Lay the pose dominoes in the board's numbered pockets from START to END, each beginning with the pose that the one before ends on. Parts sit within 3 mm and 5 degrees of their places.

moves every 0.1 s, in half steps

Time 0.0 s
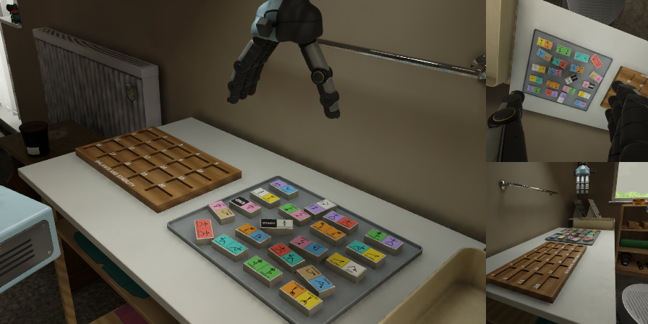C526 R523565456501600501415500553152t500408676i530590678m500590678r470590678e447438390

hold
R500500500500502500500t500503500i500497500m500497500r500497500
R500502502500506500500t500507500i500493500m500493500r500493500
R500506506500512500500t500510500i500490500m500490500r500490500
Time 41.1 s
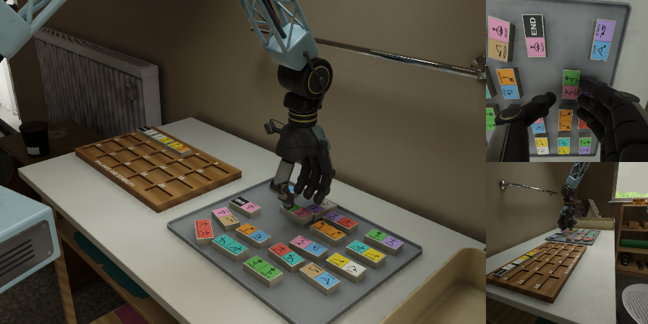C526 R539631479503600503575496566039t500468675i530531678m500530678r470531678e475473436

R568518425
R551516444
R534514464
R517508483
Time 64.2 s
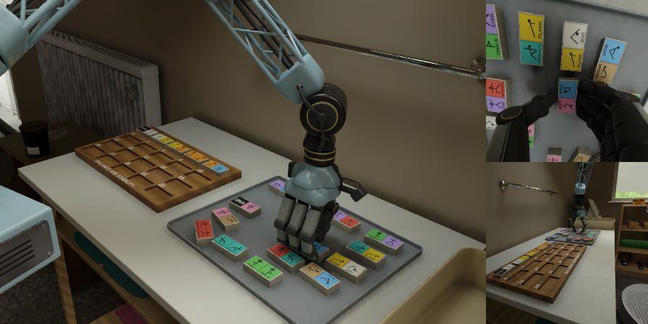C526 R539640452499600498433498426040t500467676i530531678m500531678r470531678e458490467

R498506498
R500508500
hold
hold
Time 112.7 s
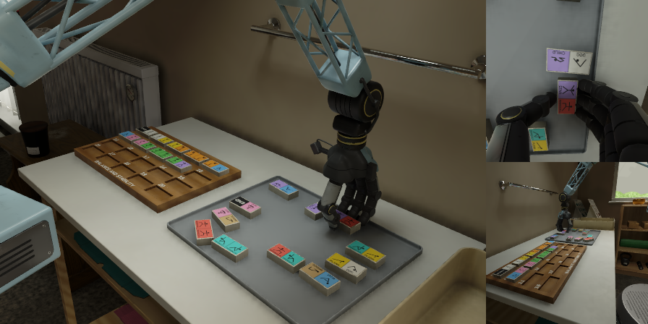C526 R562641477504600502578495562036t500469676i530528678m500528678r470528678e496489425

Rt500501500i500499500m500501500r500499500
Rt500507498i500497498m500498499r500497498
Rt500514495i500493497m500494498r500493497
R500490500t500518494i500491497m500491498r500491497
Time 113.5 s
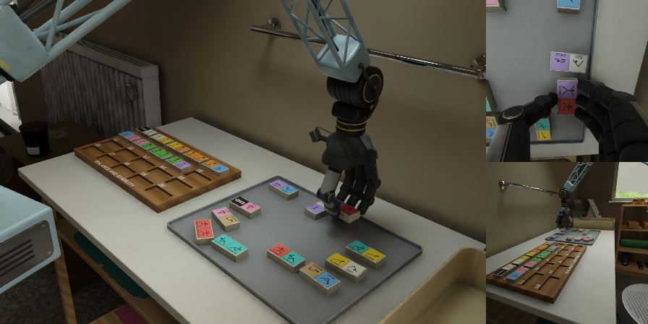C526 R560633477504600503578495562031t500472675i530526678m500526678r470526678e493484424

R446470529
R422476542500498496500
R407486552500498496500
R399492557500498496500
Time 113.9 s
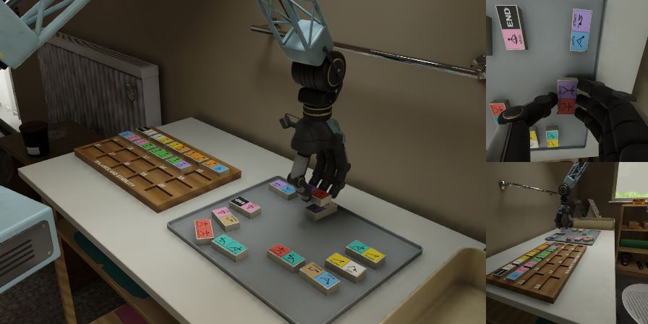C526 R543629487507600504577492564031t500472675i530526678m500526678r470526678e483476429

R395496557500498496500
R395498557500498494500
R395500557500496494500
R397500557500496496500
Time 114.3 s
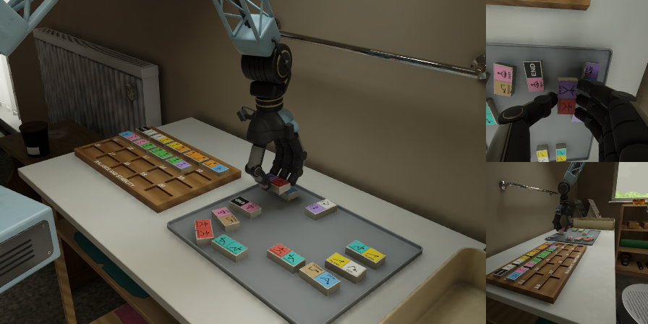C526 R523628498511599504575489565031t500472675i530526678m500526678r470526678e468470440

R397500557502498496500
R397500557502498496500
R395504557500498496500e430492545
R397506557500498494500e428496545
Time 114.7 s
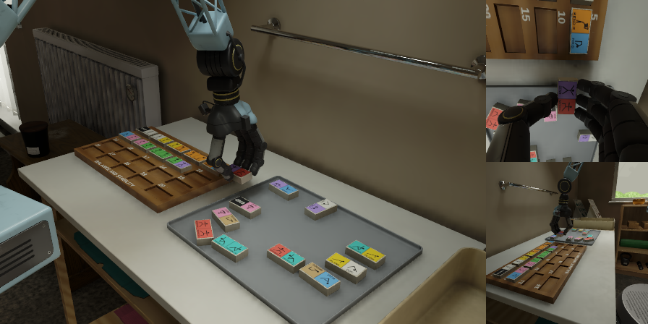C526 R498629512514599506574486566031t500472675i530526678m500526678r470526678e453467450

R397508555502496494500e422498546
R403508551502496496500e424502544
R418508544502498496500e434504537
R440508533
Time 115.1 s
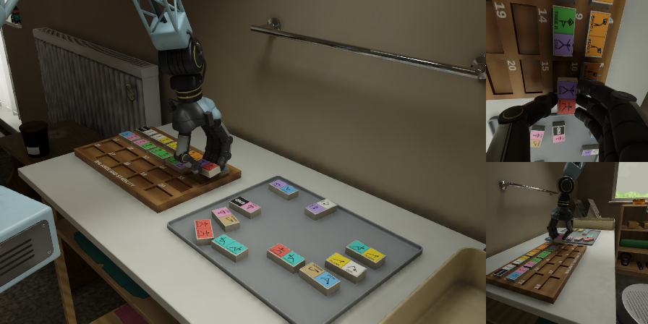C526 R479631523518598508572482567031t500472675i530526678m500526678r470526678e437467459

R463508520
R481506511
R494502504
R498500502
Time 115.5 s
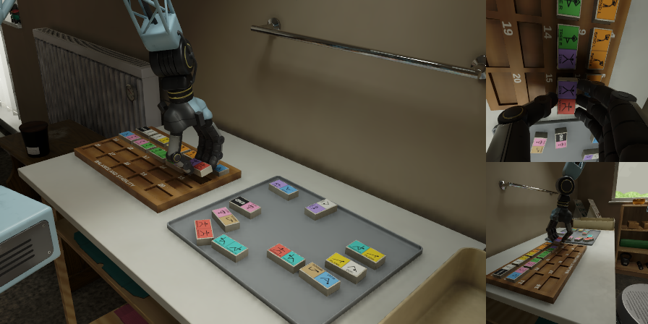C526 R475632525518598508572482567031t500472675i530526678m500526678r470526678e433468461

hold
R500500500
R500498498500500498500
hold
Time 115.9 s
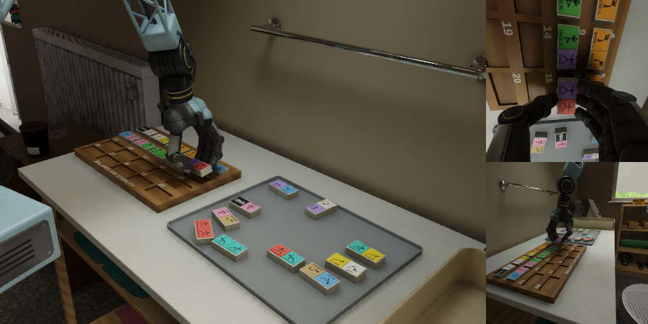C526 R475632525518598508571481567031t500472675i530526678m500526678r470526678e433468461

R500500500
R500504500
R500508500
R500510500
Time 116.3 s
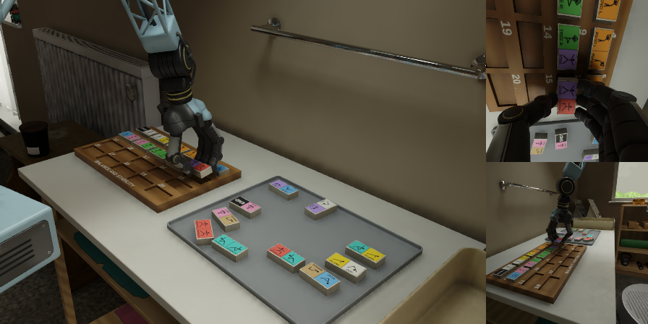C526 R475633525518598508571481567031t500472675i530526678m500526678r470526678e432469462

R502510500
R502510500
R500510500
R500510500
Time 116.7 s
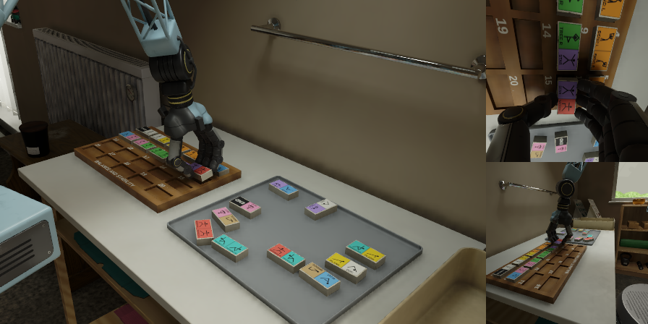C526 R475635525518598508572481567031t500472675i530526678m500526678r470526678e433470463

R496508500
R492504500
R496504502498498508500
R502504502495498516500
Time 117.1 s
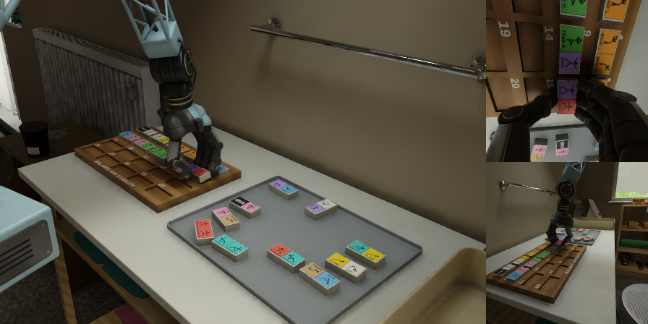C526 R474636525515599507572484568031t500472675i530526678m500526678r470526678e434471464

R508506500495500520500
R508504500497500520500
R504502500497500512500
hold
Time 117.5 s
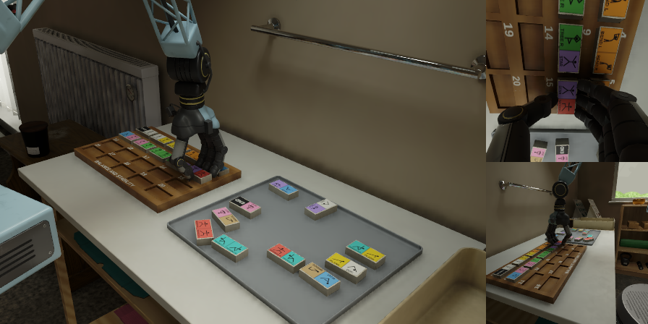C526 R476637525505600504573494568031t500472675i530526678m500526678r470526678e447474460

hold
hold
hold
hold
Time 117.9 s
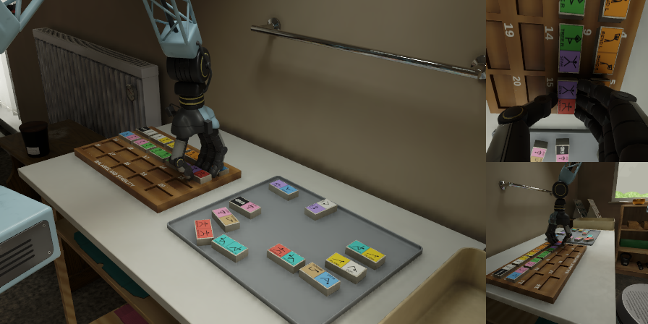C526 R475637525505600504573494568031t500472675i530526678m500526678r470526678e447474460

Rt500510497i500494499m500495498r500495499
R502498500t500501500i500499500m500499500r500499500
Rt500499500i500501500m500501500r500501500
R500498500
Rt500500499i500501500m500501500r500501500
Rt500499500i500501500m500501500r500501500
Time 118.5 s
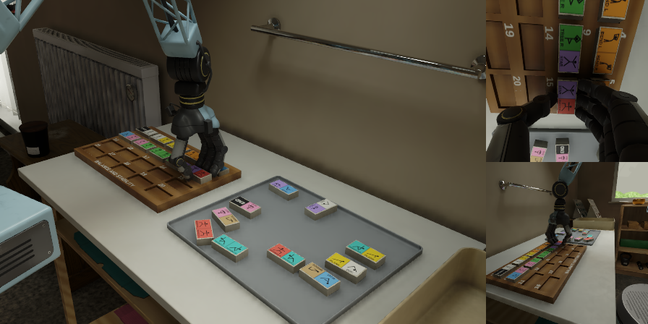C526 R476637525505600504573494568034t500470675i530527678m500528678r470528678e447474460

Ri500502500m500502500r500502500
Rt500499500
R500494500i500502500r500502500
R500484500t500499500m500501500
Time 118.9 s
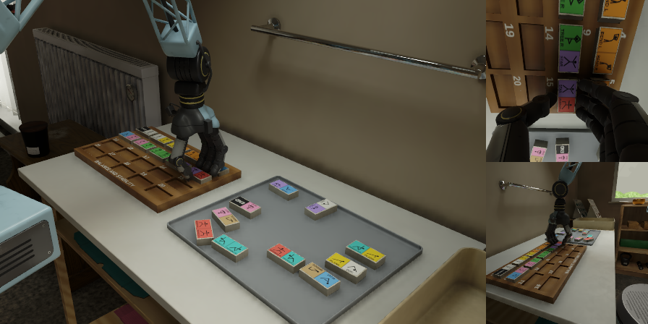C526 R476637525505600504573494568037t500469675i530529678m500529678r470529678e447474460

R500478496t500499500m500501500
R501476488500502500500
R503476470500508500500t500499500
R509480442500518500500
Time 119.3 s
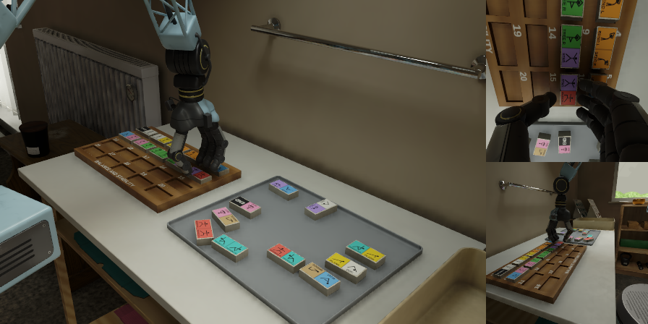C526 R476632522505600504575494566039t500468675i530530678m500530678r470530678e446469456

R512484416500524502500
R515490399498530502500
R518496387498532500500
R516502385498534500500
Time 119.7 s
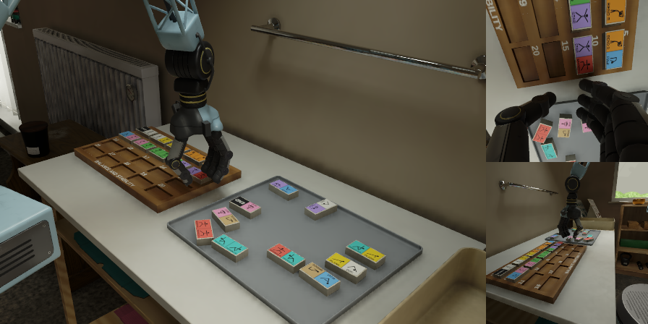C526 R479630502505600503587494549039t500468675i530530678m500530678r470530678e445462448

R516510383498534502500
R516516385500534502500
R515518391500532502500
R513516407498526500500
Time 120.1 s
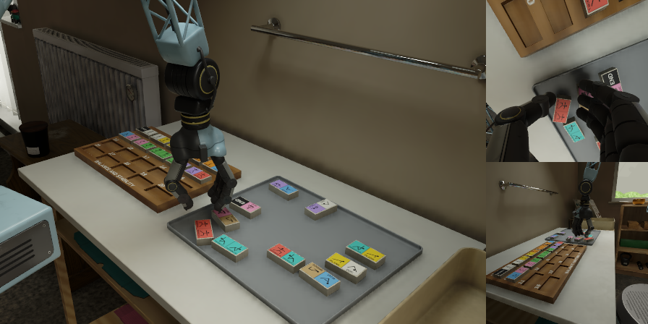C526 R482632477505600502596495526039t500468675i530530678m500530678r470530678e449458440

R509516430498520500500
R506516456498512500500
R503510476498506500500
R501506488
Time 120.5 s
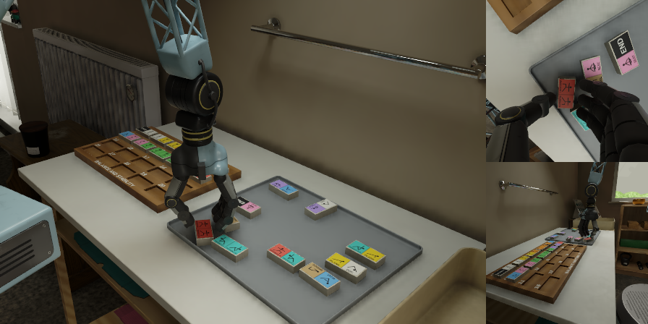C526 R484636466505600501599495516039t500468675i530530678m500530678r470530678e452458438

R500502496500502500500
hold
hold
hold
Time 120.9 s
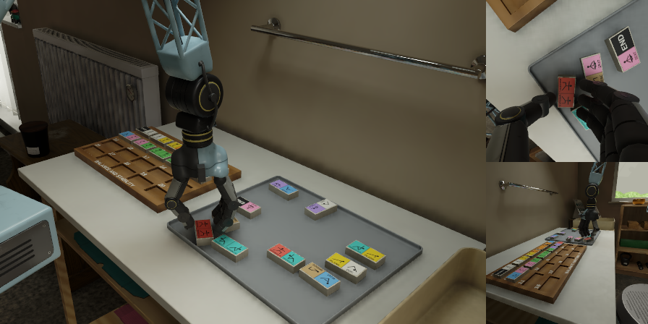C526 R484636465505600501599495515039t500468675i530530678m500530678r470530678e452458438

R494500500500500504500
R486500497500500510500
R480498497497500514500
R476496497497500518500
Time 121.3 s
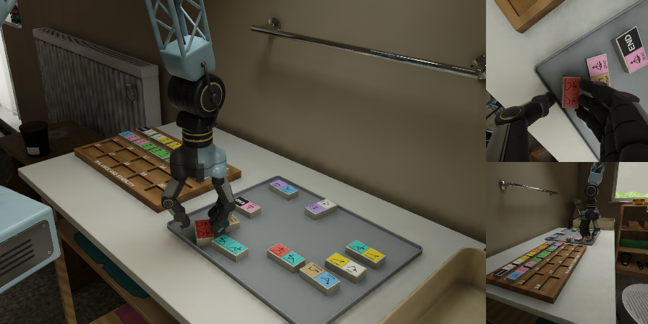C526 R482636465500600500599500515039t500468675i530530678m500530678r470530678e455458435

R476496499497500518500e538504470
R482498497499500514500
R490504500500500508500
R496510500
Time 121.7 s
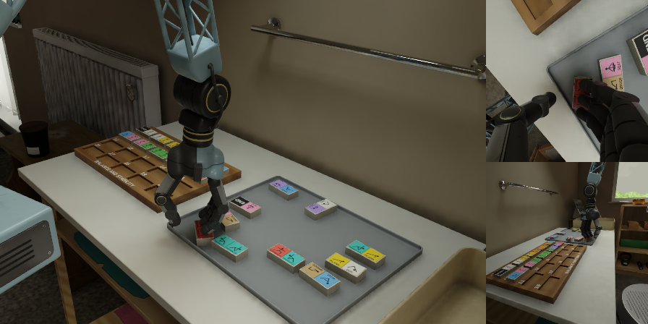C526 R477636465489599499598511515039t500468675i530530678m500530678r470530678e461459431

R500510500
R500508500
R498506502i500501500r500501500
R496506506
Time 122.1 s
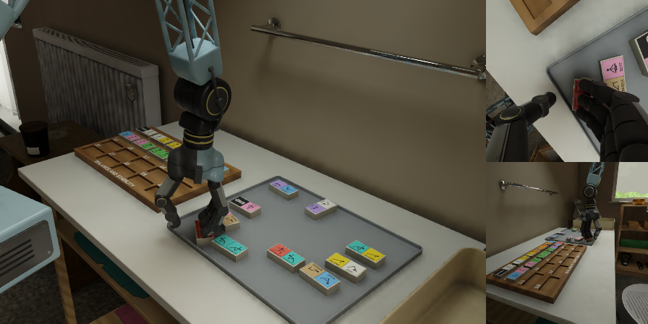C526 R477637465489599499598511515039t500468675i530529678m500530678r470530678e462460432

R493506512m500501501
R493504514i500502501
R493504514m500502501r500502501
R494504510i500503501
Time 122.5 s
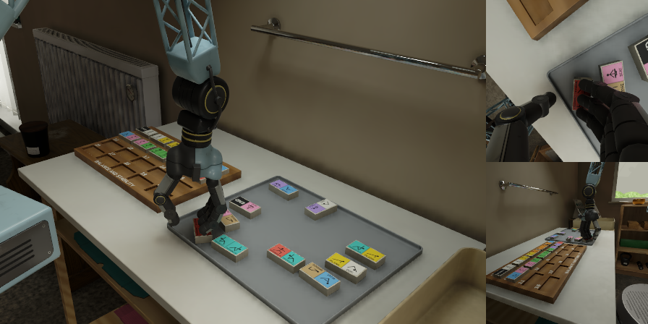C526 R476637467489599499598511515038t500468675i530530678m500529678r470530678e461460433

R496498506r500502501
R500494502m500502501
R506494500500500498500i500501500m500501500
R514496501500500492500i500499500r500499500
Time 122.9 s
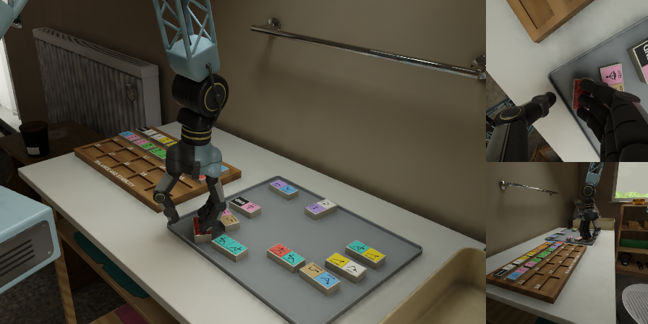C526 R476636468490599499598510515040t500468675i530532678m500531679r470531679e460460434

R520500501503500486500m500499500
R526500501503500482500m500499500
R524500501503500484500
R520500503503500486500
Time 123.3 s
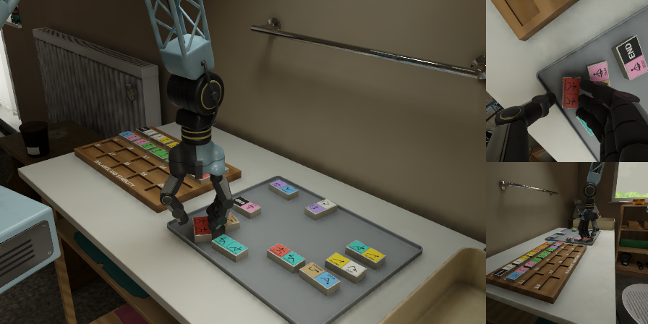C526 R481636468500600500599500515040t500468675i530531678m500531678r470531679e454459437

R512500501
R504498498500500496500
hold
hold
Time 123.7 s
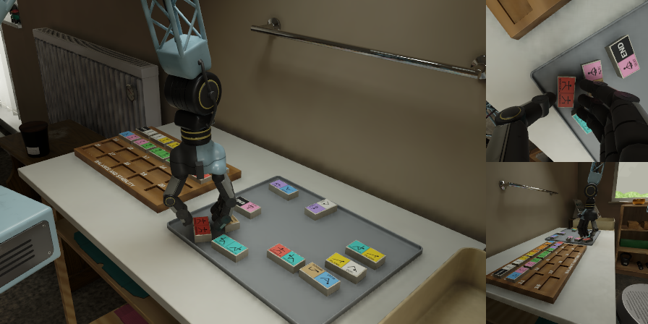C526 R483636468504600501599496515040t500468675i530531678m500531678r470531679e452458438

R498504502
R494508502
R496510500
R498510500500498500500
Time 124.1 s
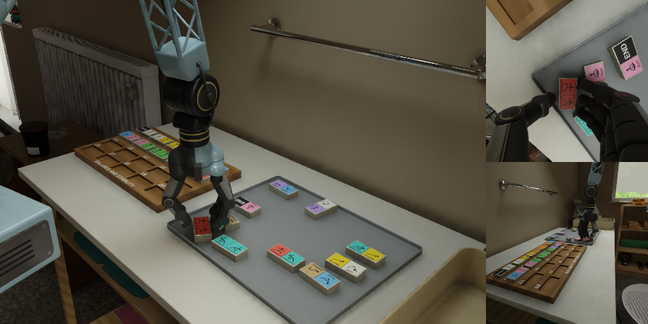C526 R482637469504600501599496515040t500468675i530531678m500531678r470531679e452459440

R500514500
R500516500
R502512500
R502506500
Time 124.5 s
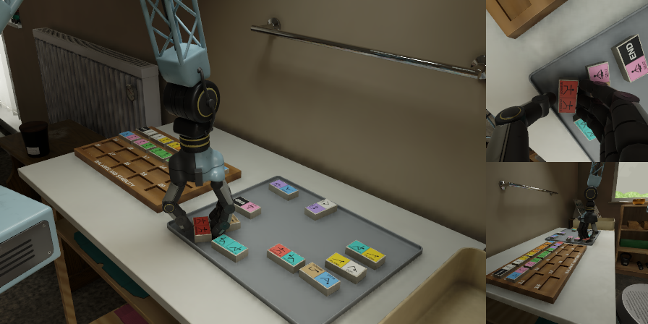C526 R482640469504600501599496516040t500468675i530531678m500531678r470531679e454461441

R502504500
R502506500
hold
R502502500
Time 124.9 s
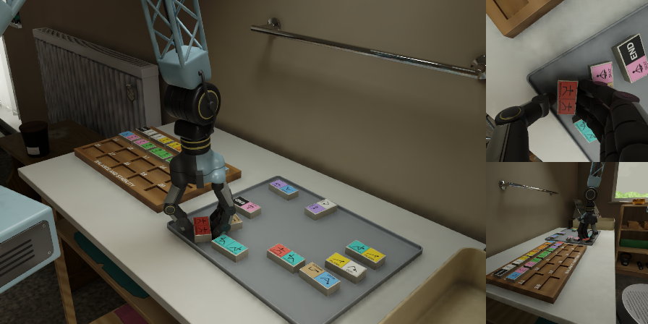C526 R482641469504600501599496516040t500468675i530531678m500531678r470531679e454462442

hold
hold
Rt500501501i500498500m500497500r500497500
Rt500504501i500494500m500494500r500494500
hold
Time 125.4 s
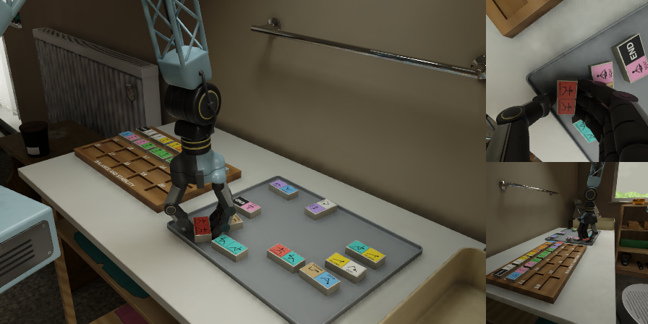C526 R483641469504600501599496516035t500469676i530527678m500527678r470527679e454462442

Rt500501500i500499500m500499500r500498500
Rt500507498i500497499m500496499r500496499
R500502500t500514495i500494497m500493497r500493497
R500498500t500515494i500493497m500492497r500492497
R500480500t500515495i500492498m500492498r500492498
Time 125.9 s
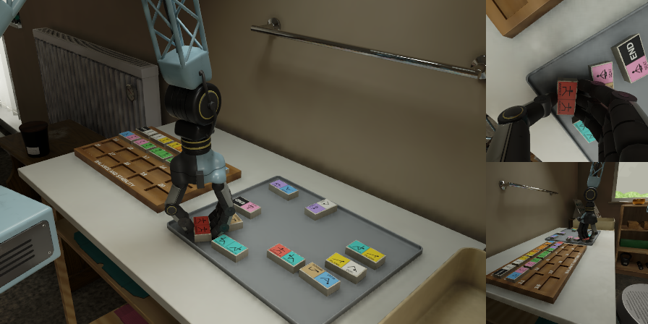C526 R483641469504600501599496516031t500472675i530526677m500526678r470525678e454462442

R498462500t500515495m500492498r500491498
R496456506t500517494i500491498m500490497r500490497
R487462515498498500500
R472468541498492498500
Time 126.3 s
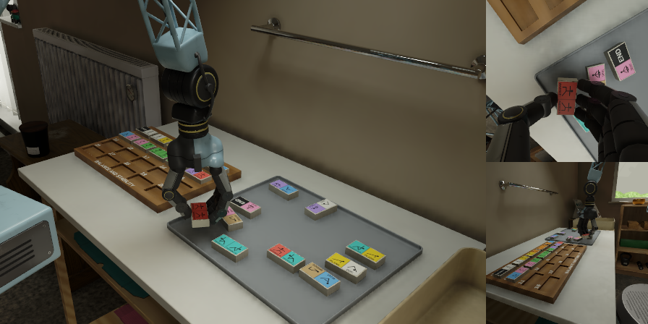C526 R481632471505600501598495517031t500472675i530526678m500526678r470525678e449456438

R455474566498488498500t500516495m500491498
R440480585498486496500
R431490595500486496500
R427496601500484496500
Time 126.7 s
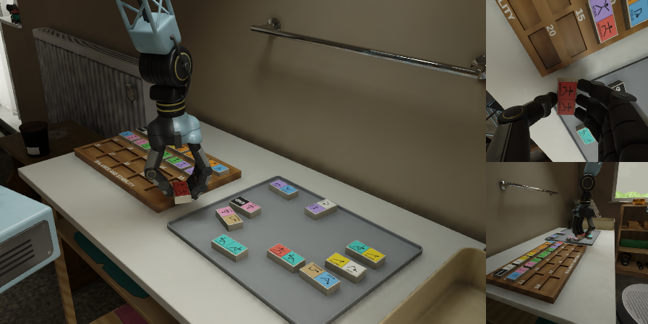C526 R469629487507600501596493526031t500472675i530526678m500526678r470525678e436456445

R429498601500484496500
R429500603500484496500
R429500601500484496500
R429500601500484496500
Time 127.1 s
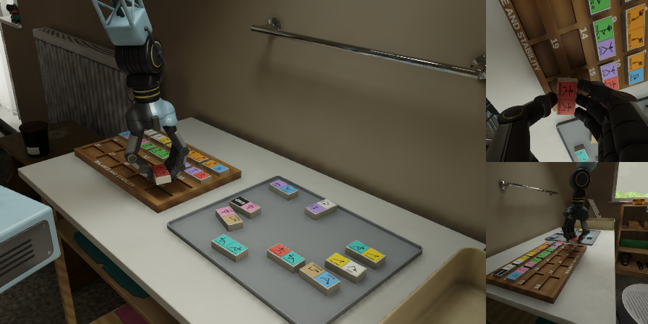C526 R452628512510599501592490538031t500472675i530526678m500525678r470525678e422460455

R429500601500484496500t500515496i500492498r500491498
R427502601500484496500e452530540
R427502601502484496500e456532538
R429500601502484496500e454532538
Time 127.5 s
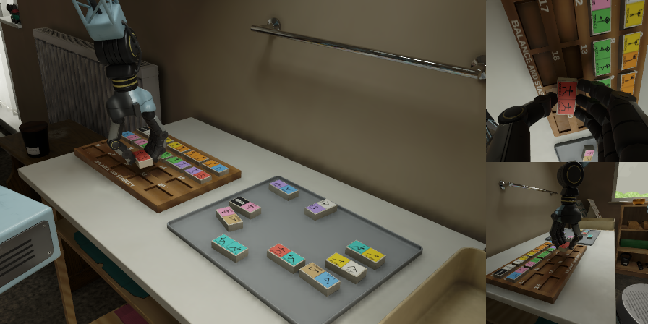C526 R437629534513599502586488549031t500471676i530526678m500525678r470525678e411466464

R429500601502482496500t500514496m500492498r500492498e454536538
R429502603502482496500t500513496i500493499m500493498r500493498e456542538
R429504601502484496500t500512496i500494499e458546540
R429506601502484496500e460550540
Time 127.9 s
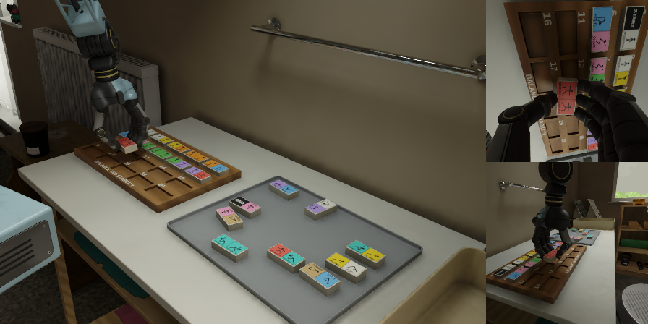C526 R421629556515599504579485559031t500471676i530526678m500525678r470525678e402475473

R431510599502484496500t500511497m500494498r500494498e462554540
R440512585502486496500e466552534
R449510570502490496500e473544529
R466506546504492498500i500495498e483530519
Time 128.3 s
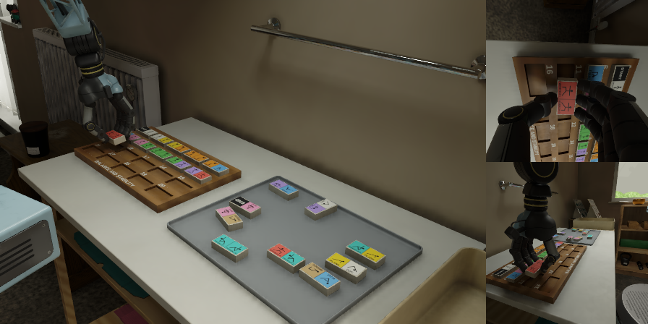C526 R409631573518598506573483566031t500471676i530526678m500526678r470525678e394487481

R481504527
R494502510502498500500
R500500504
hold
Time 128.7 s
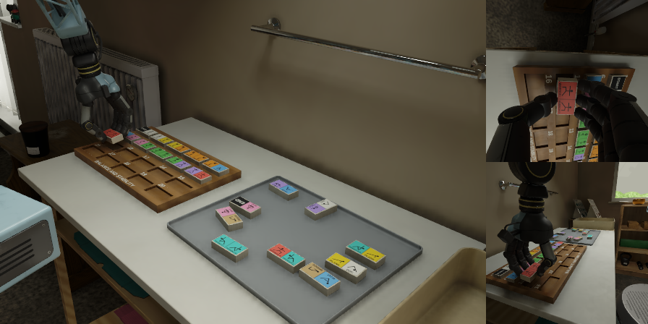C526 R407632576518598507572482567031t500471676i530526678m500526678r470525678e393489482

hold
Rt500512496i500494498m500493498r500493498
R500498500
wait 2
R500502500t500513496
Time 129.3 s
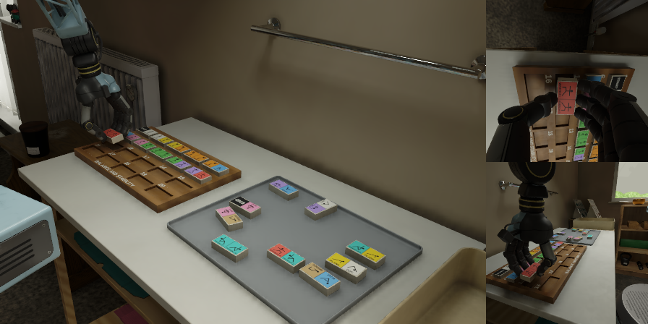C526 R407632576518598508572482567031t500471676i530526678m500526678r470525678e393489482

R500508500i500493499
R500512500500498500500
R500512500
R500510500
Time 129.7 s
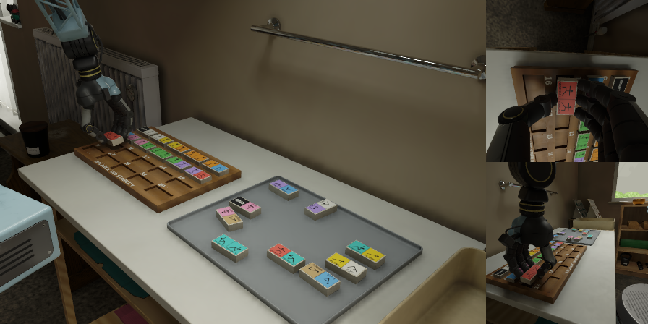C526 R407634576518598508571482568031t500471676i530526678m500526678r470525678e393490483

R500510500
R500510500t500512496i500494498
R496506500
R494502500500500502500m500494498
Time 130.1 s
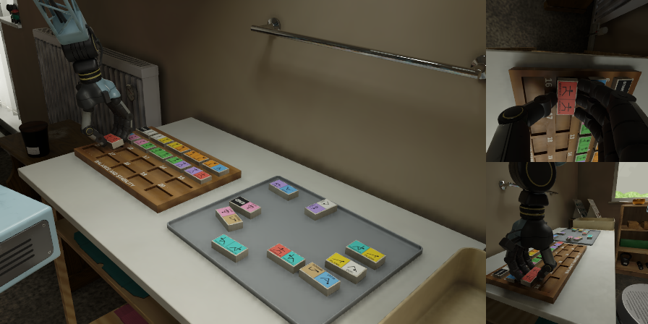C526 R406636576517598508571482568031t500471676i530526678m500526678r470525678e393492484

R496504502498500510500t500511497
R504506502495500518500t500512496m500493498
R508506502495500520500i500493498
R506506502495500518500t500513496
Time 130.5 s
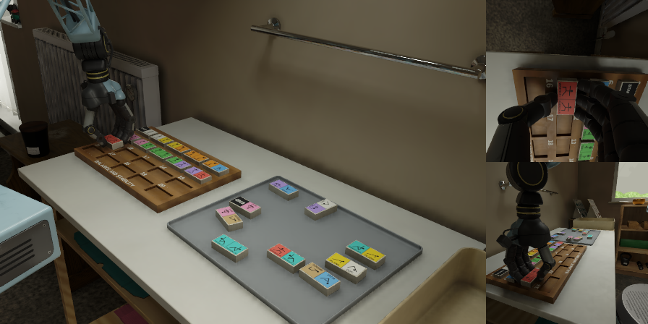C526 R407637576506600504573492568031t500471676i530526678m500526678r470525678e401493485

hold
Rm500492498r500492498
hold
hold
Rt500509498i500495499m500495499r500495499
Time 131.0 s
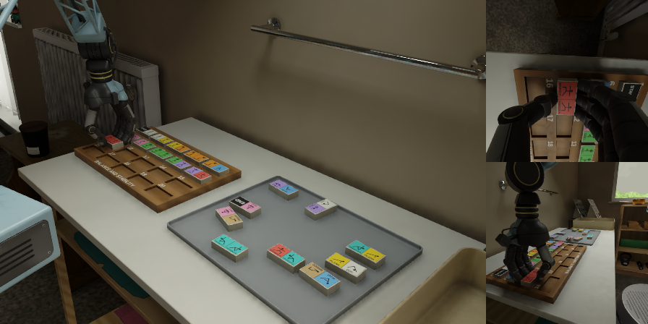C526 R407637576504600504573495568031t500471675i530526678m500526678r470526678e405494485

R500500500t500502500i500499500m500499500r500499500
Rt500499500i500501500m500501500r500501500
hold
Rt500499500i500501500m500501500r500501500
Rt500499500i500501500
Rt500497500i500503500m500503500r500503500
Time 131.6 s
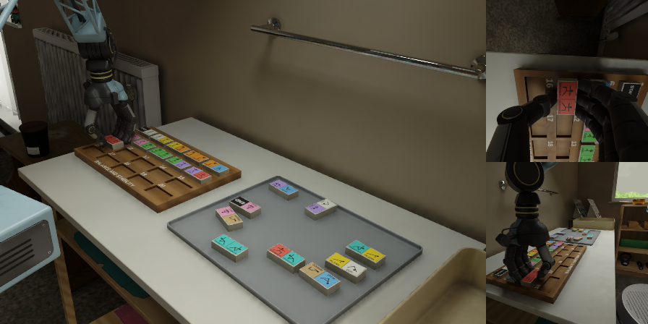C526 R407637576504600504573495568035t500470676i530528678m500528678r470528679e405494485

Rt500496500
hold
Rt500497500
R500496500
R500486500t500498500r500499500
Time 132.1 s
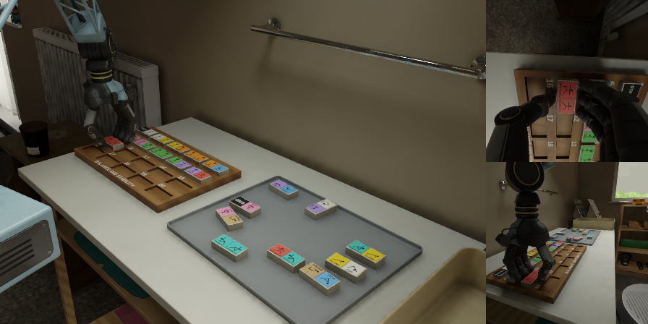C526 R407637577504600504573495568040t500467676i530530678m500530678r470530679e405494485

R502478498t500499500r500501500
R506474490t500501500
R517476479r500501499
R538478458498500500500
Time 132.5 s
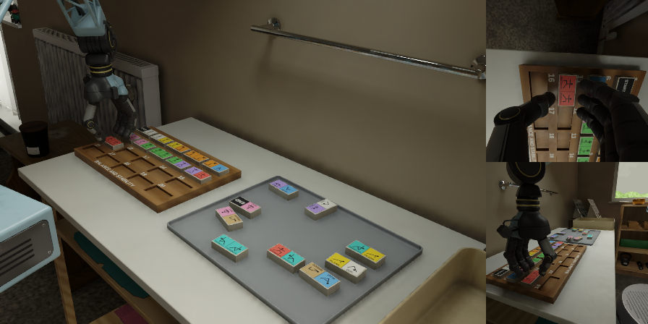C526 R409632574504600504573495568041t500466676i530530678m500530678r470531679e406489483

R559484435
R576488418
R585492408
R587496404
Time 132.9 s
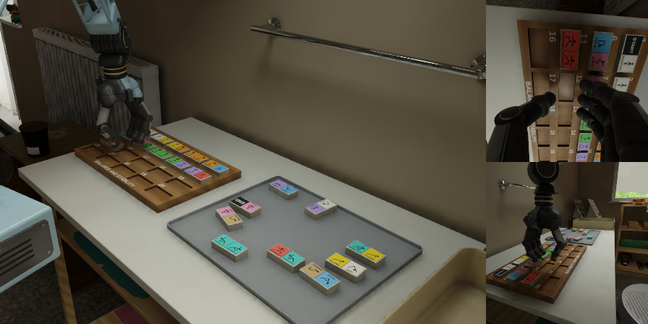C526 R424630558504600503573495568040t500467675i530531678m500530678r470531678e414478474

R587498402
R587498402
R587498402
R587500404
